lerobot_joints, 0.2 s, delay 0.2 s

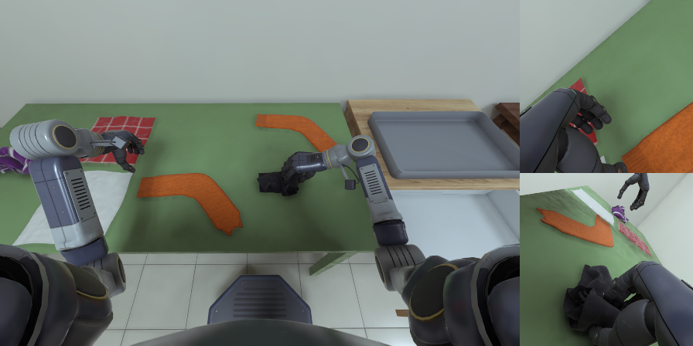R joints 42 31 -48 77 79 -87 -79, 469 -107 825, 3 35 -94, 6 94 35, 22, tips 15 24 125, 22 61 127, 4 62 126, -13 59 122, -28 62 109. L joints 59 34 -33 105 33 -96 -10, 473 374 933, 0 0 -100, -100 0 0, 53, tips 15 -13 125, 21 -81 126, 4 -81 125, -13 -81 122, -27 -83 109. Torso joints 562. Base. Head 0 56. Camera 103 1 1411, 56 0 -83, 0 -100 0
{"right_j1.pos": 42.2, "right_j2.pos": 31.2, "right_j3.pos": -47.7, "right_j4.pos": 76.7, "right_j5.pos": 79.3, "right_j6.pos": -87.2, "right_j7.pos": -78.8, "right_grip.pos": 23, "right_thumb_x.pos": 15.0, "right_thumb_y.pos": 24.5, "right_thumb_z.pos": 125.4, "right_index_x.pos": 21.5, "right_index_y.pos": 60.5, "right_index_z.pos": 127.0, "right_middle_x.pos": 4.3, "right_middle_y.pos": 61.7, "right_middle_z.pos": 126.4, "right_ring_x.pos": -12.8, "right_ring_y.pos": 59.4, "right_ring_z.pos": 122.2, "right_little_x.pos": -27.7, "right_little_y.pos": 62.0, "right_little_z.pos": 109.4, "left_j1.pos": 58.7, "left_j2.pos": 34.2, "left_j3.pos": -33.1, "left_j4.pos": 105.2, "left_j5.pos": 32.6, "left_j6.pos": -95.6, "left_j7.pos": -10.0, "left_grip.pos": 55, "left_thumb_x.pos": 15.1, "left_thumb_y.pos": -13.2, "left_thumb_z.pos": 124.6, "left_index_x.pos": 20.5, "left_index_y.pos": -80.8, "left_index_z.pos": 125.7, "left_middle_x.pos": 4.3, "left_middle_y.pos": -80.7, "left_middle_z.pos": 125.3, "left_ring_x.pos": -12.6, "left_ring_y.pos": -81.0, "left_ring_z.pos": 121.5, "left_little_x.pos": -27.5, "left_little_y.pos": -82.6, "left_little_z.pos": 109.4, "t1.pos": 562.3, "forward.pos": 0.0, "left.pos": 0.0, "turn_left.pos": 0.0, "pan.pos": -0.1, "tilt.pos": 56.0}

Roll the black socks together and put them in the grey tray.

{"right_j1.pos": 41.9, "right_j2.pos": 31.0, "right_j3.pos": -47.8, "right_j4.pos": 76.2, "right_j5.pos": 79.1, "right_j6.pos": -86.9, "right_j7.pos": -79.0, "right_grip.pos": 0, "right_thumb_x.pos": 17.0, "right_thumb_y.pos": 48.1, "right_thumb_z.pos": 117.8, "right_index_x.pos": 20.3, "right_index_y.pos": 45.7, "right_index_z.pos": 121.3, "right_middle_x.pos": 4.1, "right_middle_y.pos": 54.0, "right_middle_z.pos": 122.9, "right_ring_x.pos": -12.9, "right_ring_y.pos": 51.8, "right_ring_z.pos": 121.9, "right_little_x.pos": -27.8, "right_little_y.pos": 53.4, "right_little_z.pos": 109.4, "left_j1.pos": 58.6, "left_j2.pos": 34.3, "left_j3.pos": -33.1, "left_j4.pos": 105.1, "left_j5.pos": 32.6, "left_j6.pos": -95.6, "left_j7.pos": -10.0, "left_grip.pos": 55, "left_thumb_x.pos": 15.1, "left_thumb_y.pos": -12.9, "left_thumb_z.pos": 124.7, "left_index_x.pos": 21.0, "left_index_y.pos": -80.5, "left_index_z.pos": 125.4, "left_middle_x.pos": 4.4, "left_middle_y.pos": -80.9, "left_middle_z.pos": 125.4, "left_ring_x.pos": -12.6, "left_ring_y.pos": -81.2, "left_ring_z.pos": 121.6, "left_little_x.pos": -27.4, "left_little_y.pos": -82.8, "left_little_z.pos": 109.4, "t1.pos": 562.0, "forward.pos": 0.2, "left.pos": 0.2, "turn_left.pos": 0.0, "pan.pos": -0.1, "tilt.pos": 56.0}
